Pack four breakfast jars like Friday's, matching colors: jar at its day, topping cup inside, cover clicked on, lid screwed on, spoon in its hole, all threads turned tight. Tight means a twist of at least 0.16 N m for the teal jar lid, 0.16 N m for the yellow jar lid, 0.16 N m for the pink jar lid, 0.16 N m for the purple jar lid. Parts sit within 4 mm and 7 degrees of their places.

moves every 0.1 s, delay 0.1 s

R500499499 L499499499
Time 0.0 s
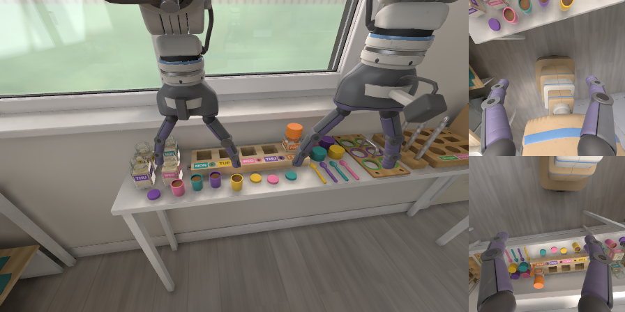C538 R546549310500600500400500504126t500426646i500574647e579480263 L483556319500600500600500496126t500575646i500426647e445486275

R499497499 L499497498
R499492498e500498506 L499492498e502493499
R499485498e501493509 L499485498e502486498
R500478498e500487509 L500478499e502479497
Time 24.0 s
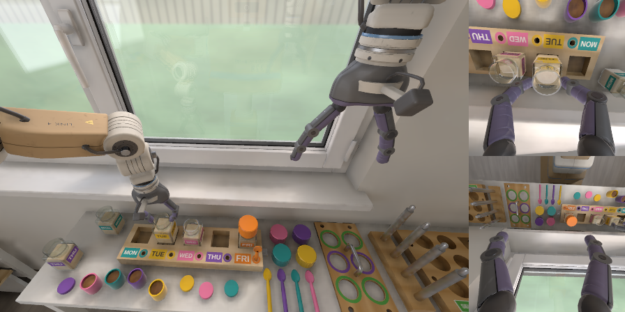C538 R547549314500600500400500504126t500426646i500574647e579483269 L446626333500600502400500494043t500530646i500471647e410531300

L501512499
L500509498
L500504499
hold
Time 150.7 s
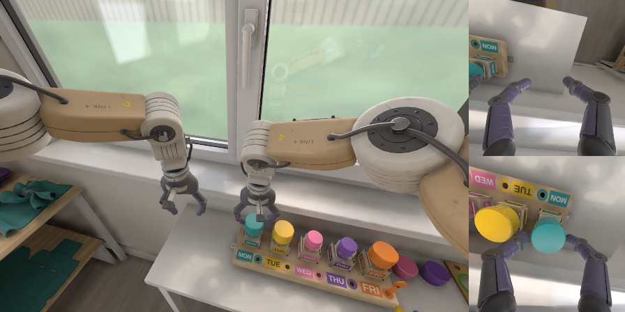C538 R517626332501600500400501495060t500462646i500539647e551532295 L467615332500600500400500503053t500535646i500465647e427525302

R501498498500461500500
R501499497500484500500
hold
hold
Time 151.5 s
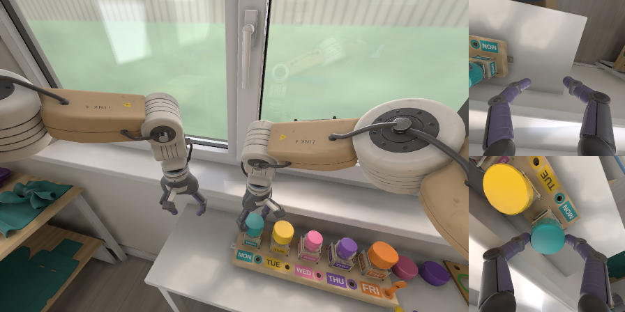C538 R516626332500600500419500441055t500465646i500537646e552533295 L467615332500600500400500503053t500535646i500465647e427526302

R501498498500500500500t500504500i500494500
R501499499500506500500t500508499i500487498
R501500498500526500500t500511498i500482497
R501500498501547500500
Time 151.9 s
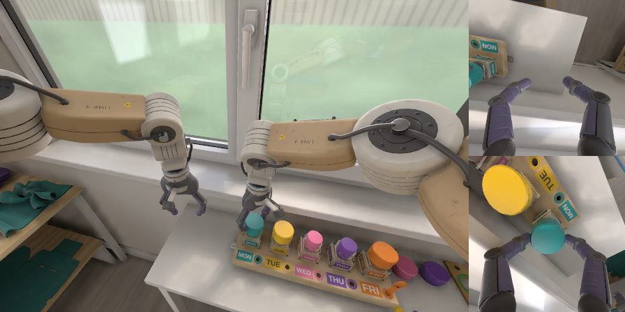C538 R517626332500600500416500446053t500466646i500536647e552533295 L467615332500600500400500503053t500535646i500465647e427526302

R501500498501558500500t500512497i500482496
R501500499500562500500
R501500498500561500500e497510499
R501500498500560500500e497505500
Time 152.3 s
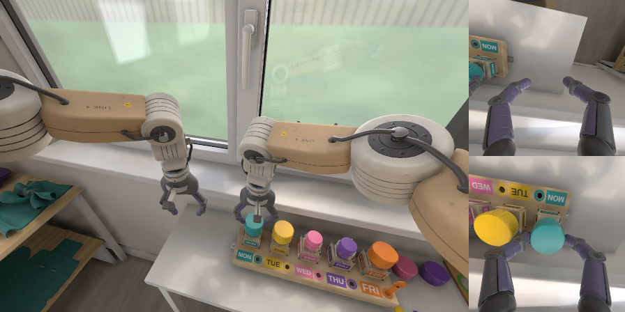C538 R516626332500600500403500525052t500467646i500535646e553538296 L467615333500600500400500503053t500535646i500465647e427526302

R501500498500561500500e497502500
R501500498500558500500
R502500498500538500500e498502500
hold
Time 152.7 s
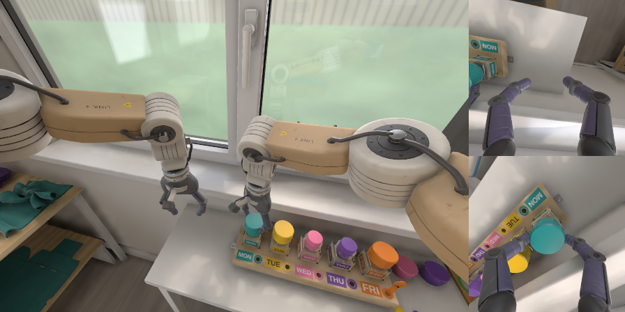C538 R516626332500600500451500587052t500466646i500535646e552539296 L467615333500600500400500503053t500535646i500465647e427526302

R502499499
hold
hold
Rt500509499i500487498
R502500498501499500500t500503500i500496500
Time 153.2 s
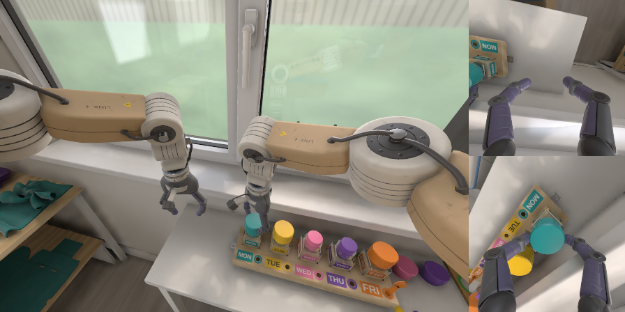C538 R516626332500600500456500590052t500466646i500535646e552538296 L467615333500600500400500503053t500535646i500465647e427526302

R502499498501500500500t500499500i500501500
R502499499500498500500t500497500i500503500
R501499499500479500500t500497500i500503500
R500498498500457500500
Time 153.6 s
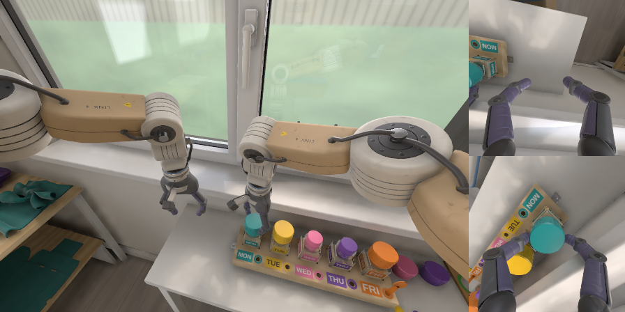C538 R517626332500600500453500588057t500463646i500537647e553538296 L467615333500600500400500503053t500535646i500465647e427526302

R500498498500442500500i500501500
R501498498500439500500t500499500
R501498498500438500500
R502498498500438500500t500499500
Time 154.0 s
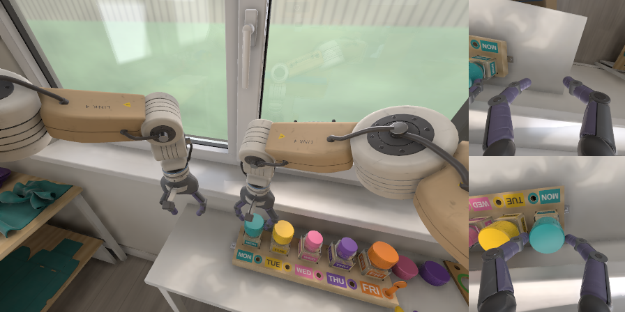C538 R517626332500600500404500528059t500462646i500538647e552535295 L467615332500600500400500503053t500535646i500465647e427525302

R501499498499437500500e497499500
R501499498499441500500e498503501
R501499498500461500500
R501498498500484500500
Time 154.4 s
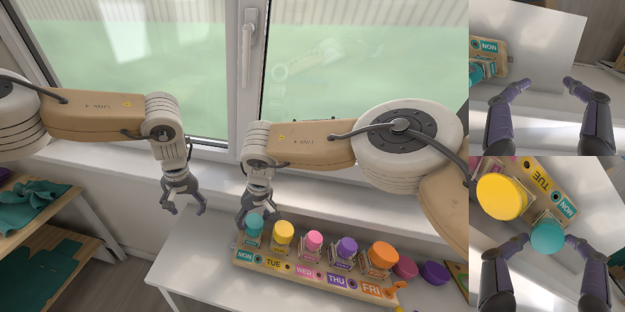C538 R517626332500600500415500448060t500462646i500538647e552533295 L467615332500600500400500503053t500535646i500465647e427525302

R501499498500497500500
hold
Rt500505500i500495500
R501498498500500500500
R501498498500499500500t500505500i500495500
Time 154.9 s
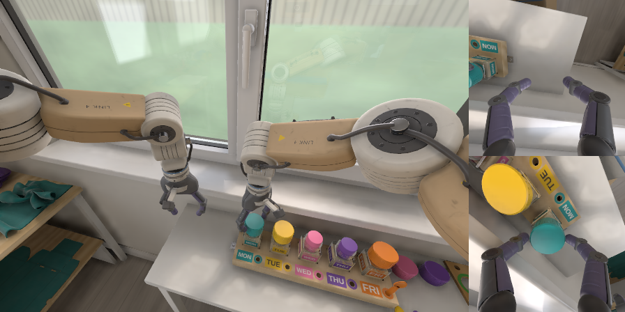C538 R516626332500600500418500442059t500462646i500538647e552532295 L467615332500600500400500503053t500535646i500465647e427525302

R501498498500498500500t500501500i500497500
Rt500506499i500491499
R501499498501500500500t500510498i500484497
R501499498501506500500t500512497i500482496
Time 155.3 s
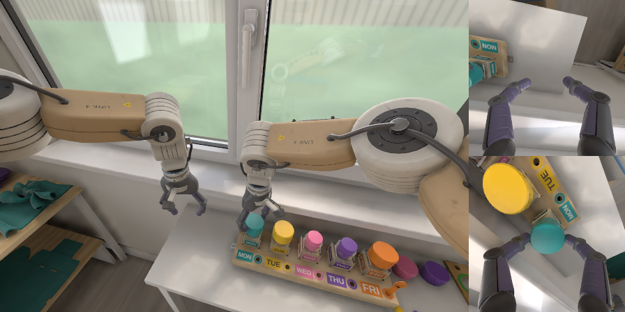C538 R516626332500600500419500441055t500465646i500536647e551532295 L467615332500600500400500503053t500535646i500465647e427525302

R501499499500526500500t500513497i500482496
R501500499500547501500
R501500498500558501500t500512498
R501500498500562500500
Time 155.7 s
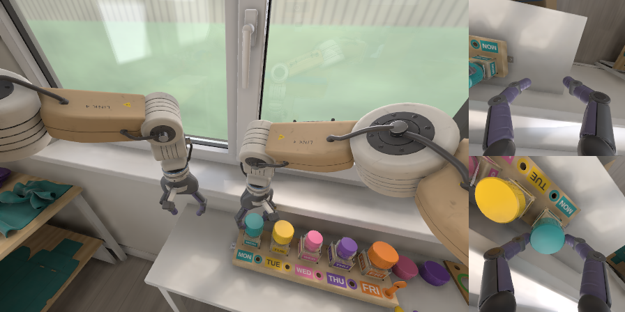C538 R516626332500600500405500470052t500466646i500535647e552535295 L467615332500600500400500503053t500535646i500465647e427525302

R501500498500561500500e497511501
R501500498500561500500e498505500
R501500499501562500500e498502500
R501500499501558500500
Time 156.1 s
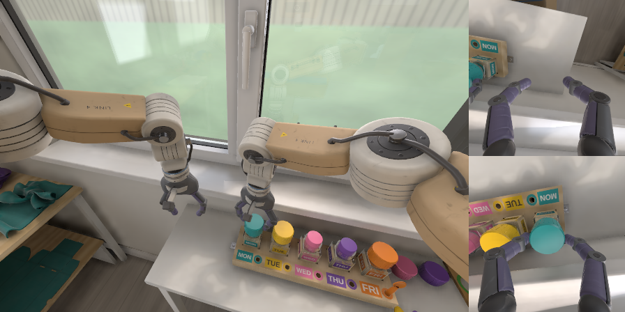C538 R516627332500600500415500553052t500466646i500535646e553539296 L467615333500600500400500503054t500535646i500465647e427526302

R501499499500537500500
R502500499500515500500
hold
hold
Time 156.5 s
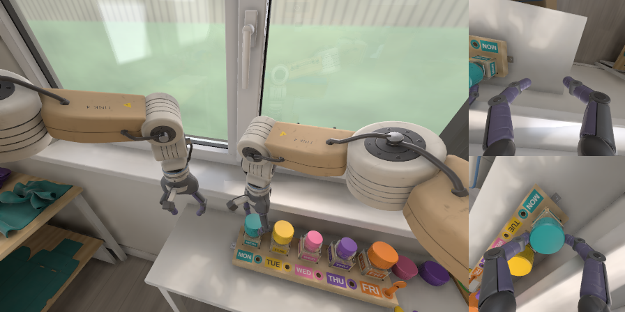C538 R516627332500600500456500590052t500466646i500535646e552540296 L467615333500600500400500503053t500535646i500465647e427526302

R501499498t500509499i500487498
Rt500503500i500496500
Rt500499500i500501500
R502499499500497500500t500497500i500503500
R502498499500479500500t500497500i500503500e498494499
R501498498500457501500
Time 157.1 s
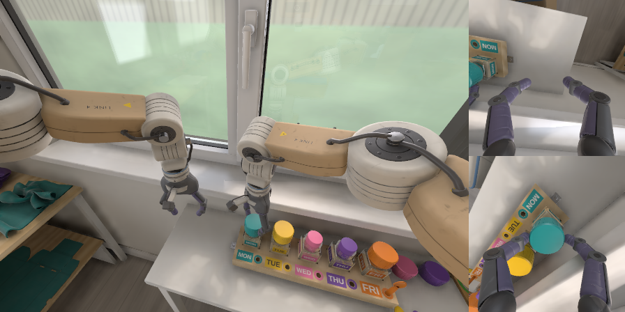C538 R517627332500600500455500589056t500463646i500536647e552540295 L467615333500600500400500503053t500535646i500465647e427526302

R501498497500442501500
R501498498500438500500
R501498498500438500500
R501498498500438500500
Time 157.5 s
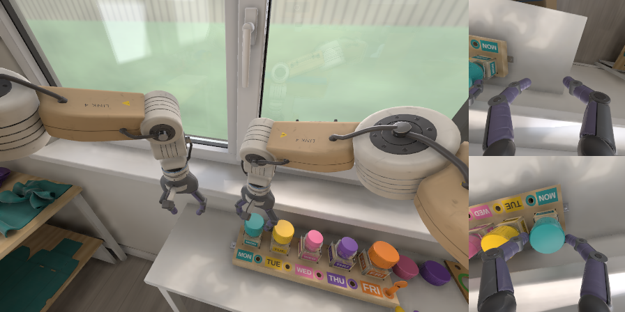C538 R516626332500600500408500538060t500462646i500538647e552535295 L467614332500600500400500503053t500535646i500465647e427525302

R501498498500437500500e497498499
R501499498500440500500
R501499499500461500500
R501499498500484500500
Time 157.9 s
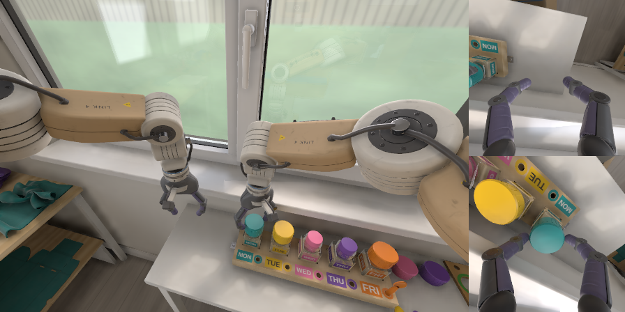C538 R516626332500600500411500454060t500462646i500538647e552533295 L467615332500600500400500503054t500535646i500465647e427526302

hold
hold
R501499498500500500500t500505500i500495500e499507501
R501499499500499500500e499508502
